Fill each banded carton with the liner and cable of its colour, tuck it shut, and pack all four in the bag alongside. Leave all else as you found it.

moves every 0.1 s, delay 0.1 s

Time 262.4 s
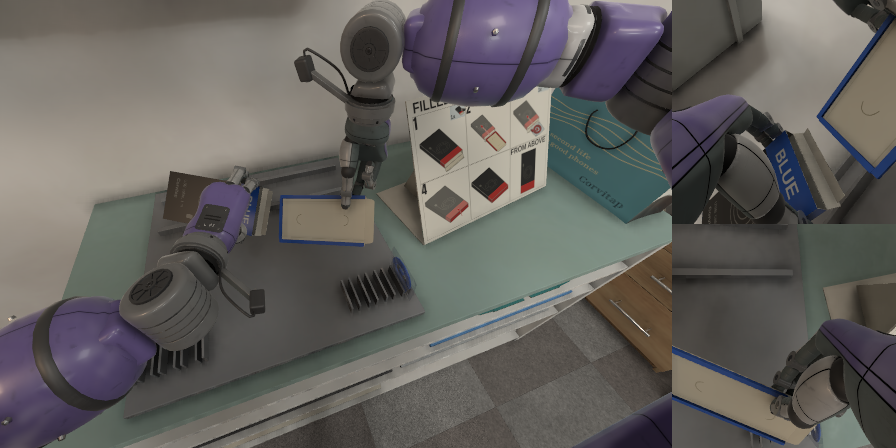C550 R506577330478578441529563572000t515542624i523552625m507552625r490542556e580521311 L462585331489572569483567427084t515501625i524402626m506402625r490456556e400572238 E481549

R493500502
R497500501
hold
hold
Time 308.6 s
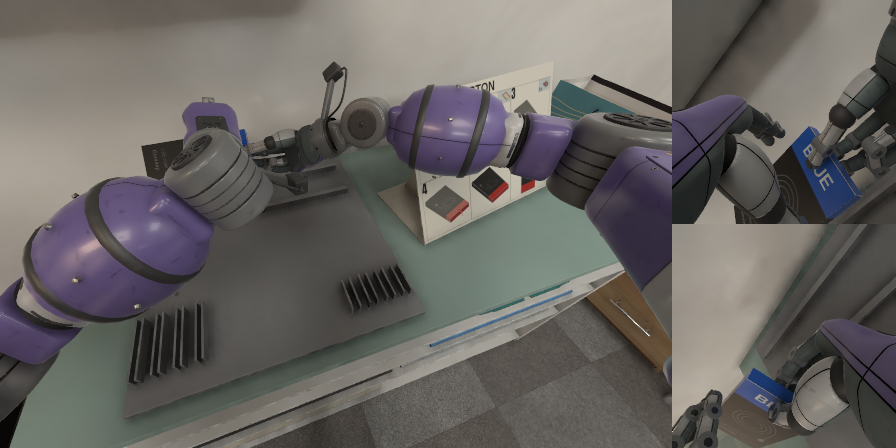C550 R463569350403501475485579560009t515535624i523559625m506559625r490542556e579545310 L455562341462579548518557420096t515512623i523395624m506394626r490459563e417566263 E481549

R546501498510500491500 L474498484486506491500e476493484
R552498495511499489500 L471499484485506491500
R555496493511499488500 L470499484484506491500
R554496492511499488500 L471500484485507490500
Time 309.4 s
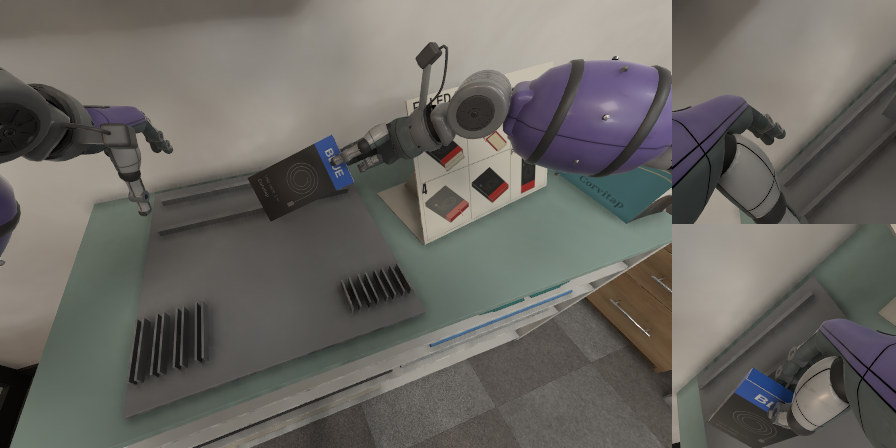C550 R506569346410539480507558581009t515535624i523559625m506559625r490542556e609533290 L433562327491599514511515402096t515512623i523396625m506393625r490460566e399560249 E481549

R553497492511499488500 L485500492492504495500
R553497492511499488500 L490500495495502497500
R554497492512499487500 L495500497497501498500
R553497492511499487500
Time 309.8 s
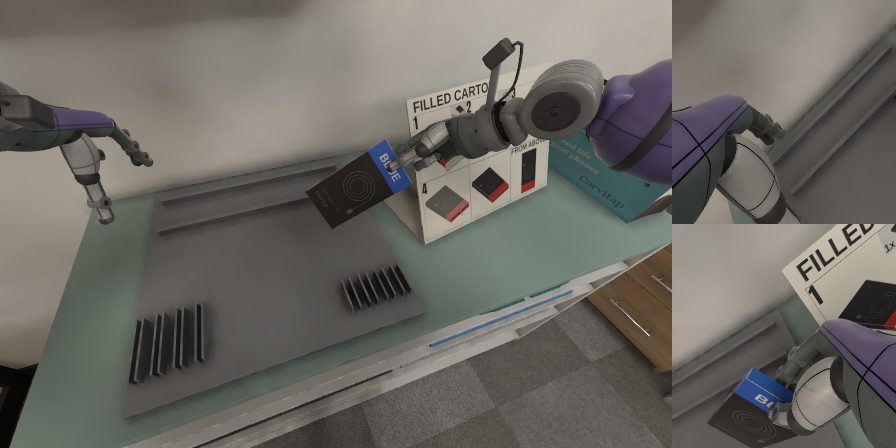C550 R530569343419557488515541590009t515535624i523559625m506559625r490542556e620529274 L426562323500600501506501400096t515512623i523396625m506393625r490460566e395557245 E481549

R553497492511499488500
R554498492511499488500
R554498491512499488500e508493457
R553498491512499488500e506496457
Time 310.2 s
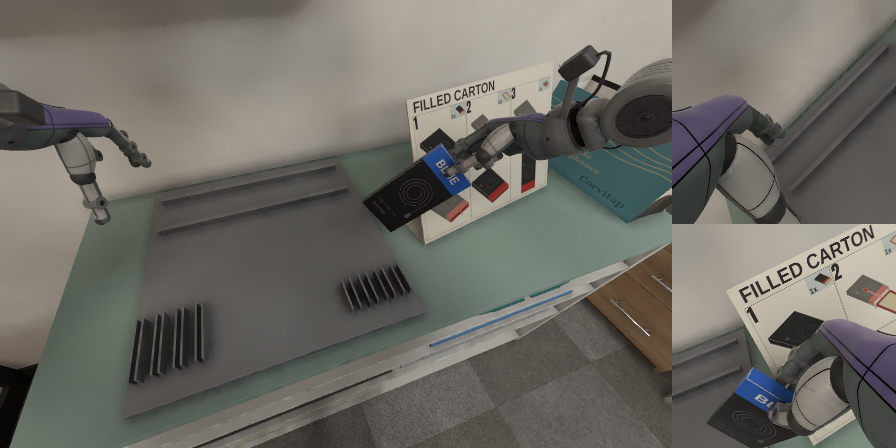C550 R553568340431572498520522595009t515535624i523559625m506559625r490542556e626524256 L426562322501600500506500400096t515512623i523396625m506393625r490460566e395557245 E481549

R552497492511499488500
R550498493510498487500
R542497496509496487500
R534496498508494487500
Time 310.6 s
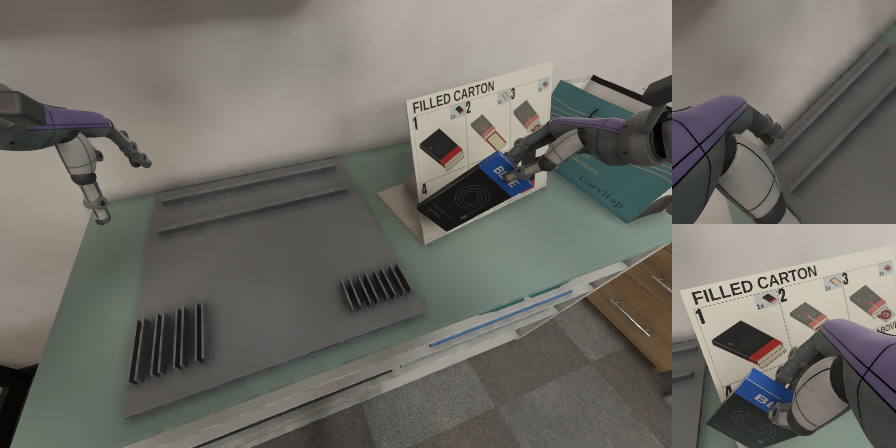C550 R576568337445583510521502598009t515535624i523559625m506559625r490542556e627522239 L426562322501600500506500400096t515512623i523396625m506393625r490460566e395557245 E481549

R524494502506492486500
R515493505503490486500
R510492507502488486500
R508493507501487486500
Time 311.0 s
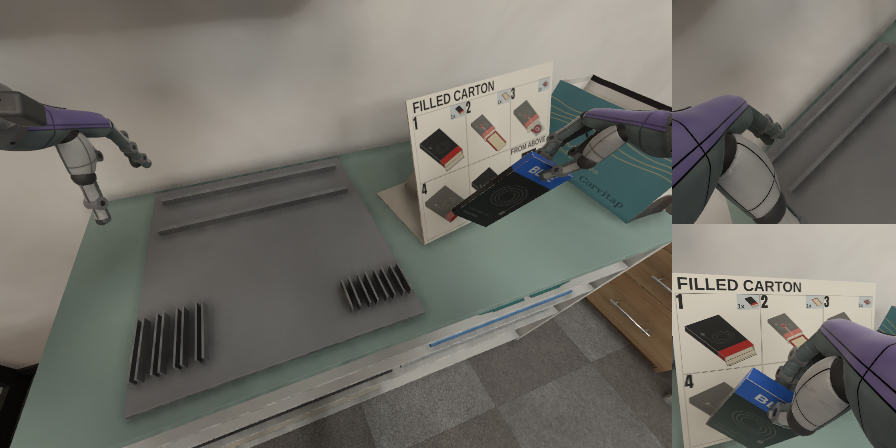C550 R587566337461591512508490599009t515535624i523559625m506559625r490542556e627521236 L426562322501600500506500400096t515512623i523396625m506393625r490460566e395557245 E481549

R507493507501487485500t501519493i499491497r500501500e501504512
R507492507501488485500
R507492507502488486500
R507492507502487485500
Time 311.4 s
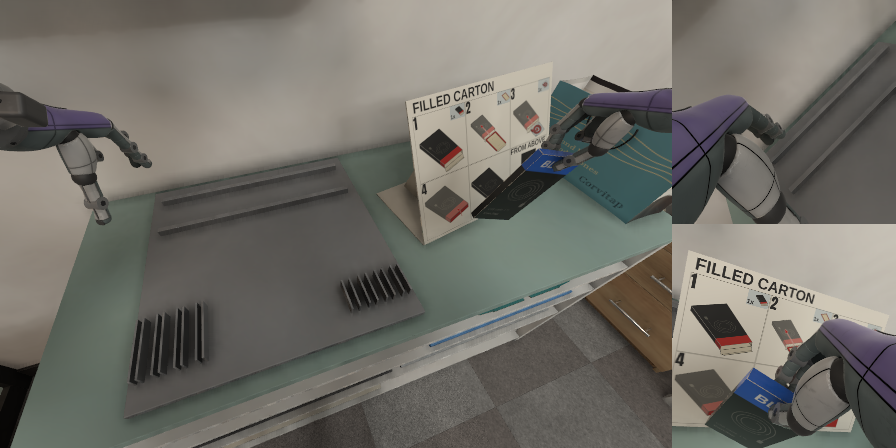C550 R591563340480598509488489599009t515535624i524559625m506559625r490543556e627522241 L426563323500600500506500400096t515512623i523396625m506393625r490460566e395557245 E481549

R507493507501488485500
R507493507501488485500
R507493507501488486500
R506493506502487486500
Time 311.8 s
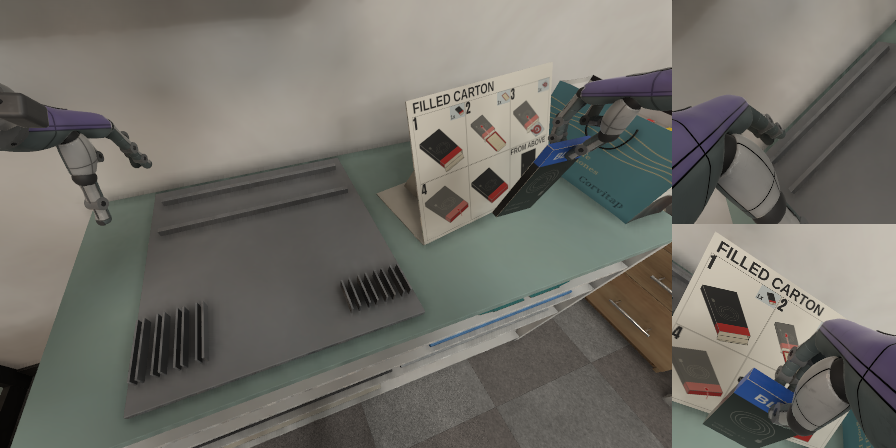C550 R595560343500600509467492594009t515535624i524559625m506559625r490543556e627522246 L426563323500600500506500400096t515512623i523396625m506393625r490460566e395557245 E481549

R507493506502487485500
R507493506501488485500
R507493506501488486500
R507494506501487486500
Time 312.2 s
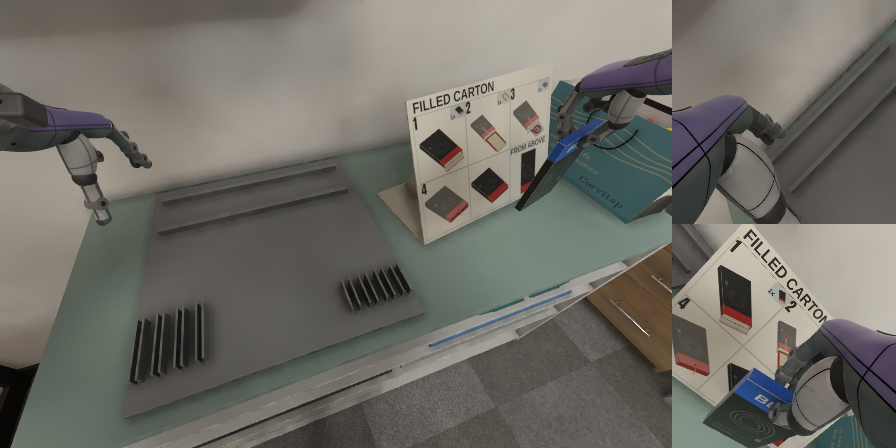C550 R599557346519597513449499586009t515535624i524559625m506559625r490543556e626522251 L426563323500600500506500400096t515512623i523396625m506393625r490460566e395557245 E481549

R507494506502487485500
R508494506502488485500
R508494506501488485500
R507494505501488486500
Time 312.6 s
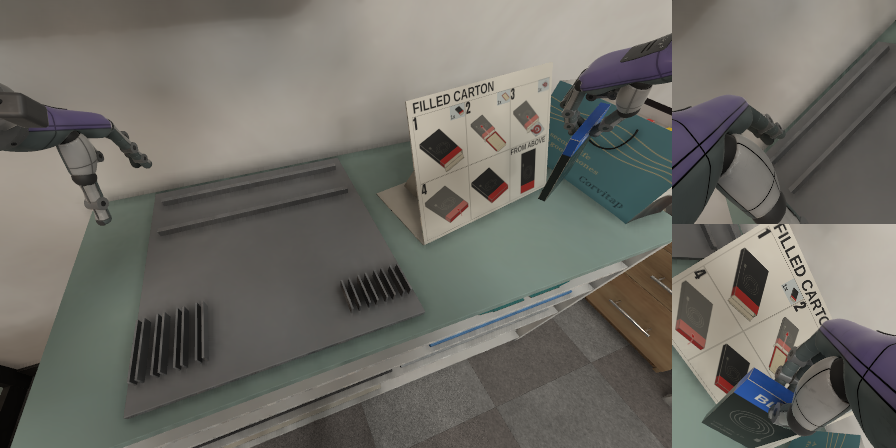C550 R603555349536591520435510575009t515535624i524559625m506559625r490543556e626522254 L426563323501600500506500400096t515512623i523396625m506393625r490460566e395557245 E481549

R507494505501488486500
R508493506502488486500
R507493506502489488500
R507492507502491490500
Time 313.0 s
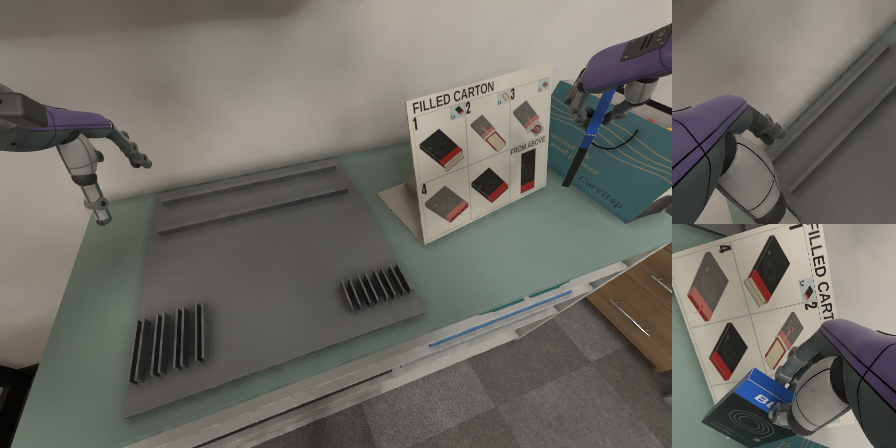C550 R607552351550582529426523563009t515535624i524559625m506559625r490543556e625522257 L426563323501600500506500400096t515512623i523396625m506393625r490460566e395557245 E481549

R505491508501496496500
R504490508501501503500
R503487510501506509500
R502485511501509513500
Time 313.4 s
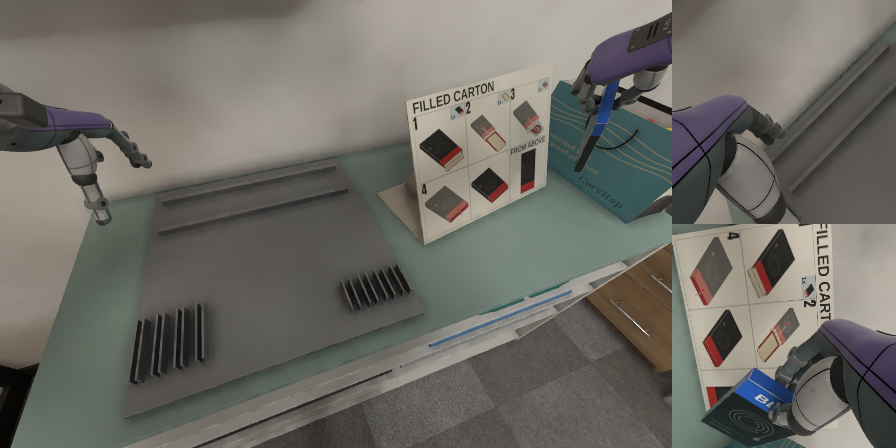C550 R609548355553578534423526558009t515535624i524559625m506559625r490543556e625523259 L426563323501600500506500400096t515512623i523396625m506393625r490460566e395557245 E481549

R501485511501510515500
R501485511501511516500
R501485511500511516500
R502485511501510515500
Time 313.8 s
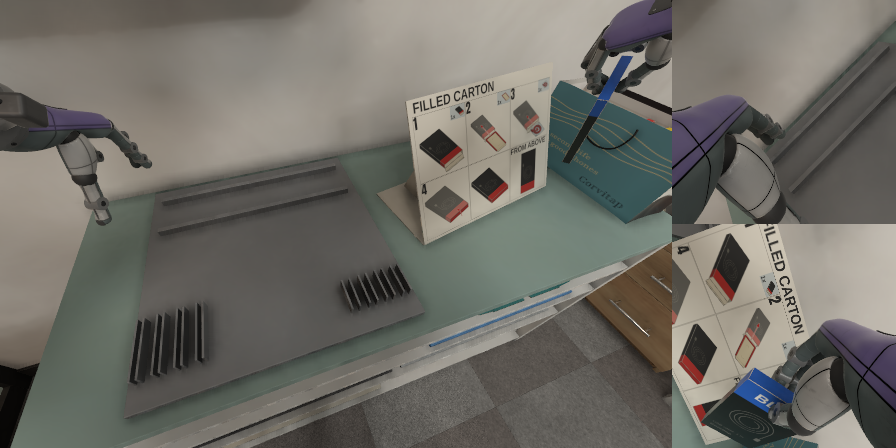C550 R609542359540587529428510569009t515535624i524559625m506559625r490543556e623523264 L426563323501600500506500400096t515512623i523396625m506393625r490460566e395557245 E481549

R502485511501510515500
R502485511501511516500
R501486510501511516500
R501486510501511516500t502519493m499490495
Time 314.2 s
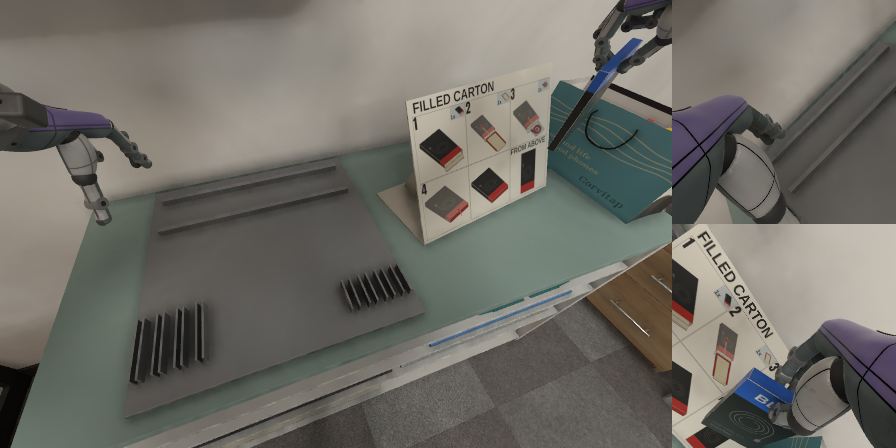C550 R609536364522594524440494580009t515535624i524559625m506559625r490543556e621524269 L426563323501600500506500400096t515512623i523396625m506393625r490460566e395557245 E481549

R502485511501511515500
R502486511501510515500
R502488509501509514500
R501490507501508512500
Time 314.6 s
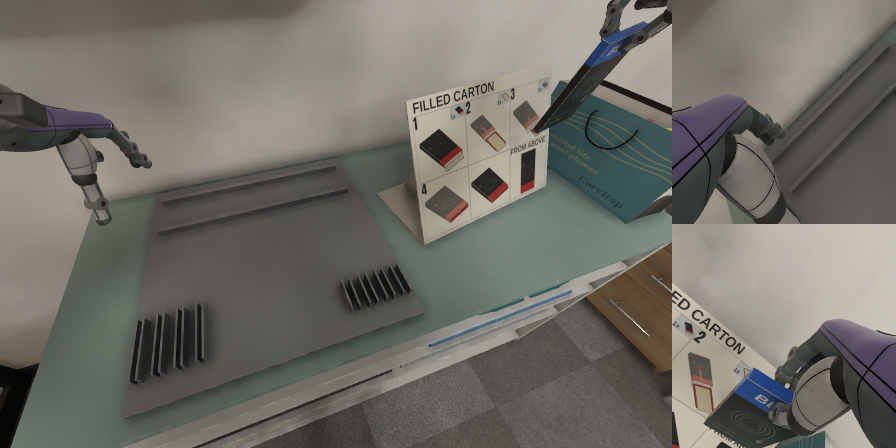C550 R609530368503597523456481588008t515535624i524559625m505559625r490543556e620524273 L426563323501600500506500400096t515512623i523396625m506393625r490460566e395557245 E481549

R501492505500506508500
R501495504500504505500
hold
R500499501
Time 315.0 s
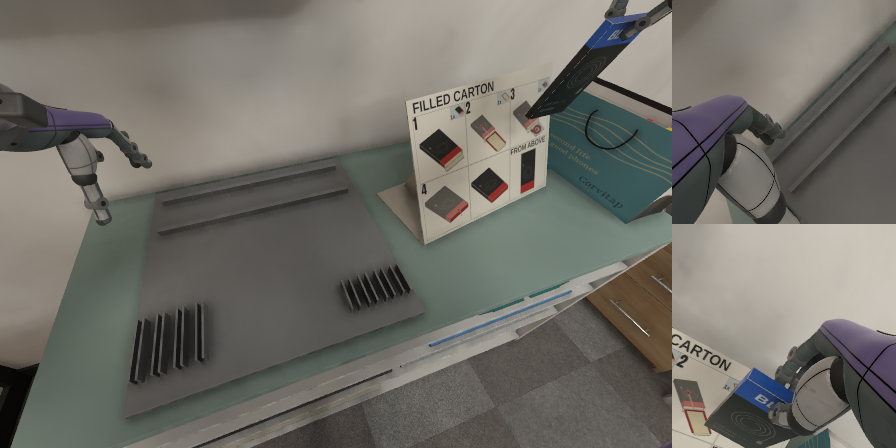C550 R609526371492597524467475591008t515535624i524559625m505559625r490543556e619524276 L426563323501600500506500400096t515512623i523396625m506393625r490460566e395557245 E481549

hold
hold
hold
B500498500
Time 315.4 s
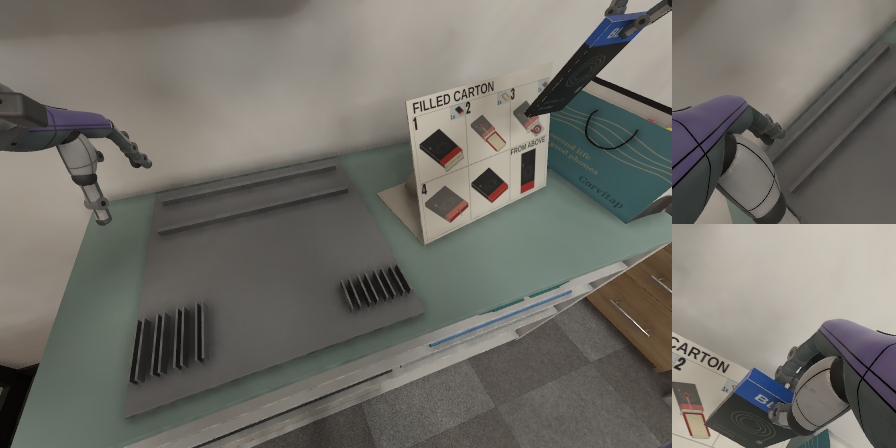C550 R609526371492597524468475591008t515535624i524559625m505559625r490543556e618524276 L426563323501600500506500400096t515512623i523396625m506393625r490460566e395557245 E481549

R500500499500500501500 B500494500
R501500500 B500489500
B500484500
B500481500
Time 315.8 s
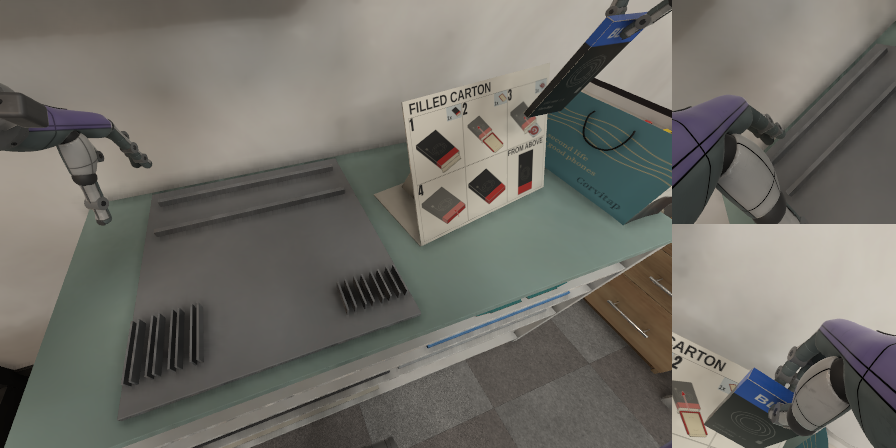C550 R609526371491597524468475591008t515535624i524559625m505559625r490543556e618524275 L426563323501600500506500400096t515512623i523396625m506393625r490460566e395557245 E481549

B500477500
B500474500
B500471500
B500468500
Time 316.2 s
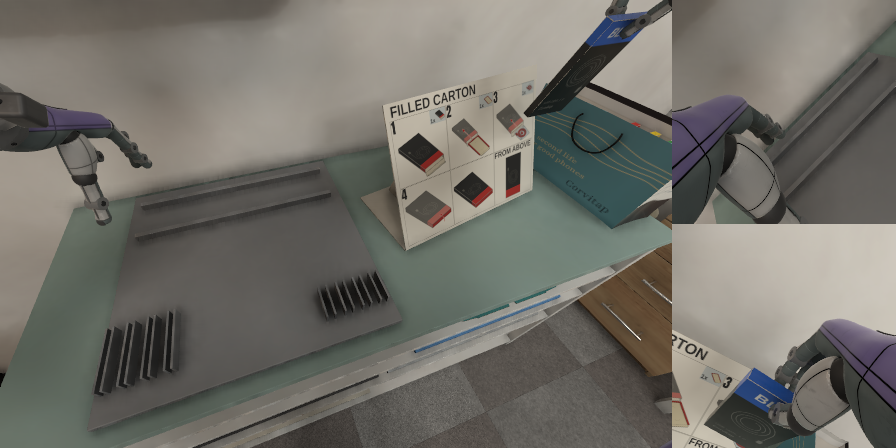C550 R609526371491597524468475591008t515535624i524559625m505559625r490543556e617524275 L426563323501600500506500400096t515512623i523396625m506393625r490460566e394557245 E481549

B500466500
B500463500
B500462499
B500461499
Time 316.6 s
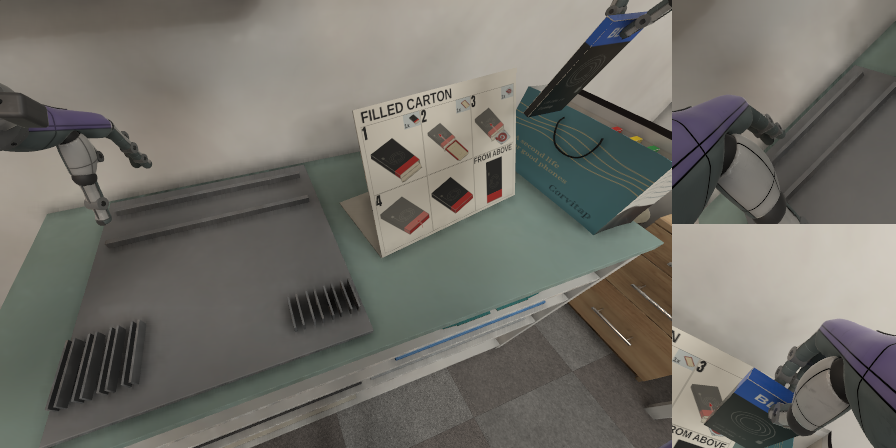C550 R609526371491597524468475591008t515535624i524559625m505559625r490543556e617524275 L426563323501600500506500400096t515512623i523396625m506393625r490460566e394557245 E481549

B500461500
B500461500
Ri498490496 B500463500
B500464500
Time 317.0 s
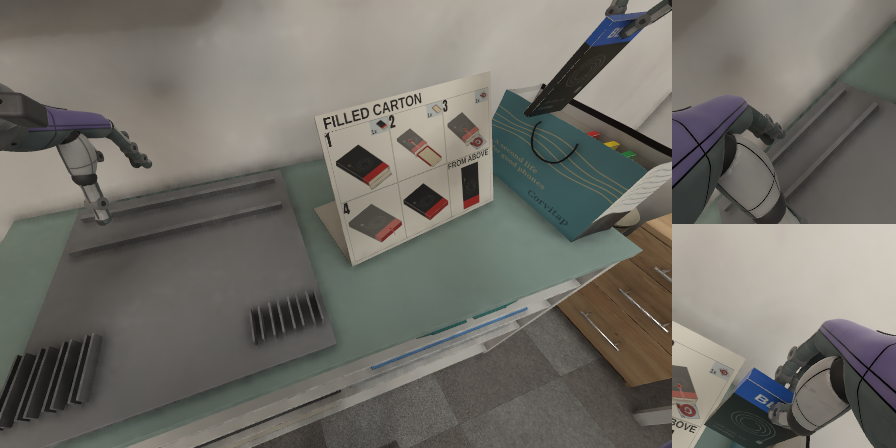C550 R609526371491597524468475591008t515535624i524559625m505559625r490543556e616524275 L425563323501600500506500400096t515512623i523396625m506393625r490460566e393557245 E481549

B500465500
B500467500
B500470500
B500473500
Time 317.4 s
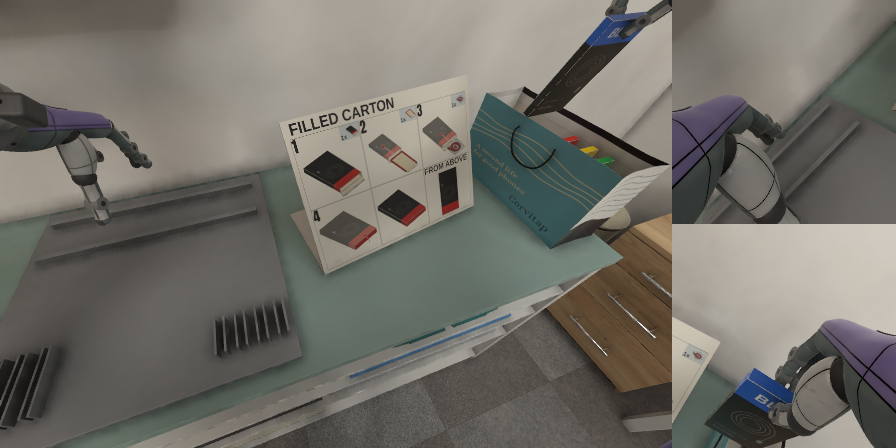C550 R609526371491597524468475591008t515535624i523559625m505559625r490543556e617524275 L425563323500600500506500400096t515512623i523396625m506393625r490460566e394557245 E481549

L499500500 B500476500
B500481500
B500484500
B500488500
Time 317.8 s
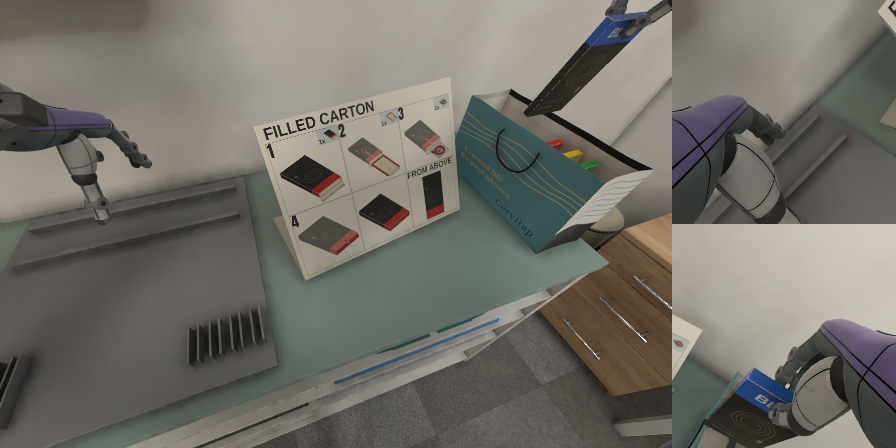C550 R609526371491597524468475591008t515535624i523559625m505559625r490543556e617524275 L425563323500600500506500400096t515512623i523396625m506393625r490460566e394557245 E481549

B500493500
hold
hold
hold
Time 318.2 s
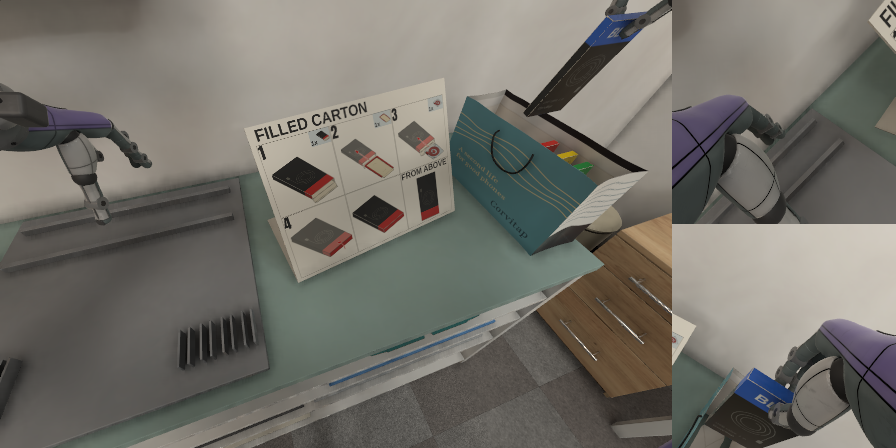C550 R609526371491597524468475591008t515535624i523559625m505559625r490543556e618524276 L425563323500600500506500400096t515512623i523396625m506393625r490460566e395557245 E481549

hold
hold
hold
hold
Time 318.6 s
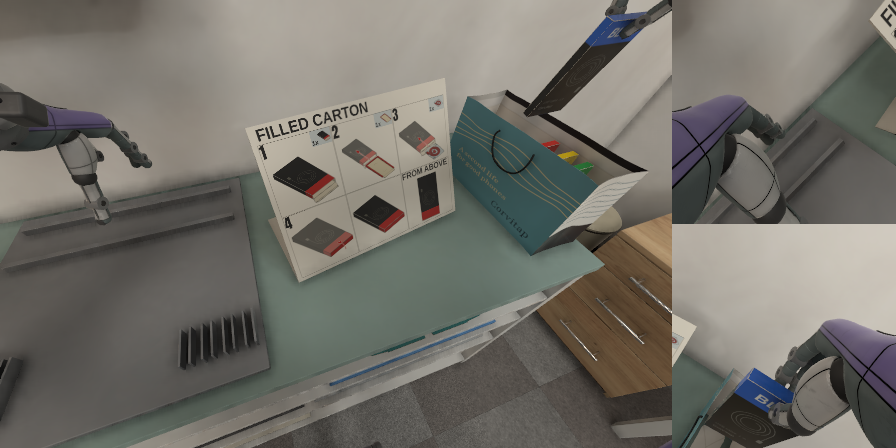C550 R609526371491597524468475591008t515535624i523559625m505559625r490543556e618524276 L426563323501600500506500400096t515512623i523396625m506393625r490460566e395557245 E481549

R500503500499500500500t502517494i499491497m500492496
R500508501498500499500t501514495i499492497m501493497
R499515503497500499500t501512496i499494498m501494497
R499522504496500498500t501510497m500494498
R498530506495500498500t501510497i499495498m499495498
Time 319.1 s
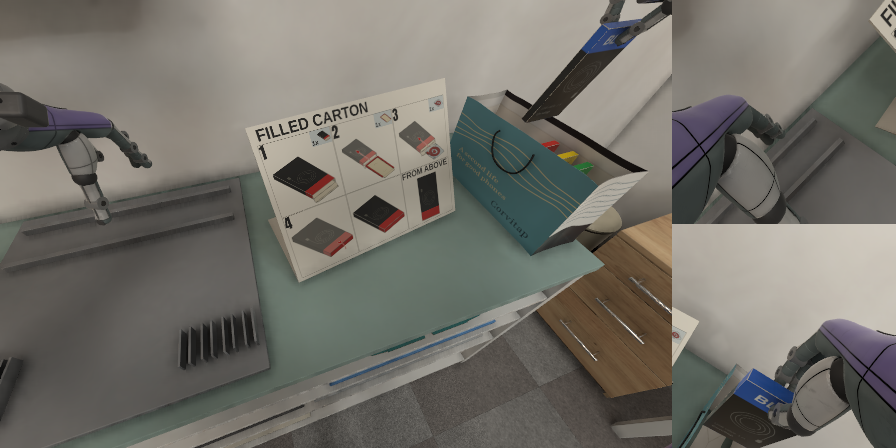C550 R609529371492597521468477592009t515535624i524559625m507559625r490543556e618524276 L426563323501600500506500400096t515512623i523396625m506393625r490460566e395557245 E481549

R497536507495500498500t501509498i499495499
R497543509495500498500
R497549510494500498500t501508498i499496499
R496551510493500498500m500496498
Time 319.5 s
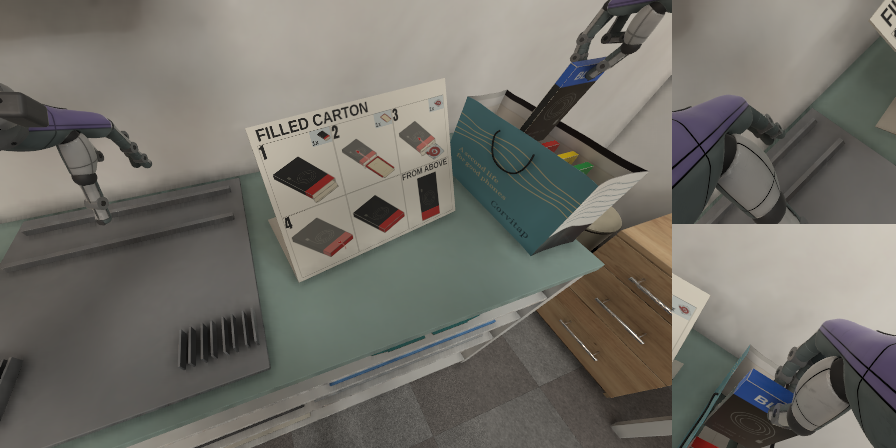C550 R608544374495599514467485593010t515534624i524559625m506559625r490543556e618526277 L426563323501600500506500400096t515512623i523396625m506393625r490460566e395557245 E481549

R496551510493500497500
R497548510494500497500
R497546509494500498500
R497537507496500498500
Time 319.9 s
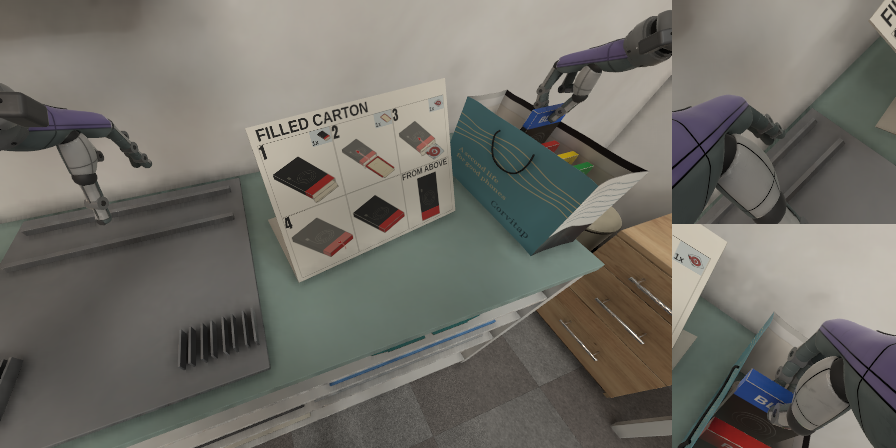C550 R607566378499600504467496594010t515534625i523559625m506559625r490543556e615531281 L426563323501600500506500400096t515512623i523396625m506393625r490460566e395557245 E481549

R498527504497500499500
R499518502
R500513501
R500509500
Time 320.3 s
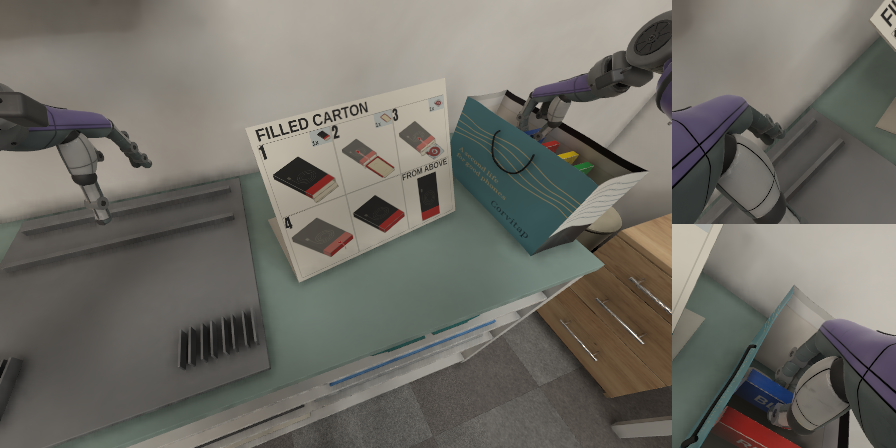C550 R606579380500600499466501594010t515534625i523559625m506559625r490543556e613534285 L426563323501600500506500400096t515512623i523396625m506393625r490460566e395557245 E481549

R500505500
hold
hold
hold
Rt501507498
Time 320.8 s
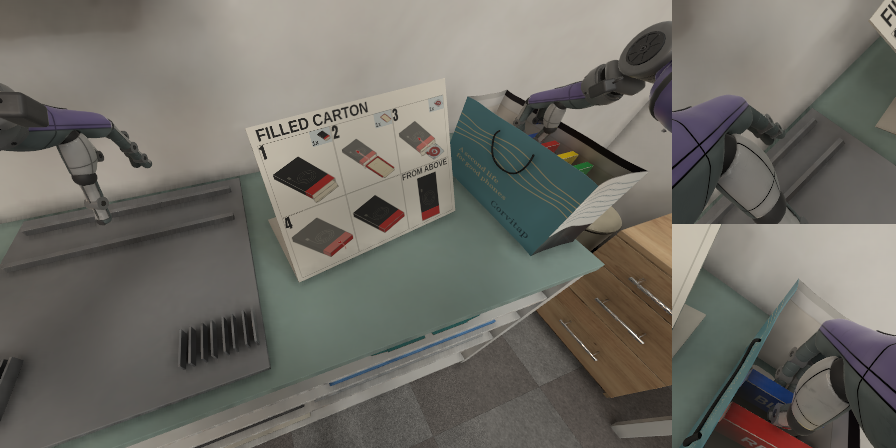C550 R606581380500600499466501594010t515534625i523559625m506559625r490543556e613535285 L426563323501600500506500400096t515512623i523396625m506393625r490460566e395557245 E481549

Rt500503499i500498499m500498499
Rt500500499i500501500m500501500
Rt500499500
Rt500499500i500502500m500502500
R500501500t500498500i500502500m500502500
Rt500498500i500503500m500503500
Rt500498500i500502500m500501500r500499501
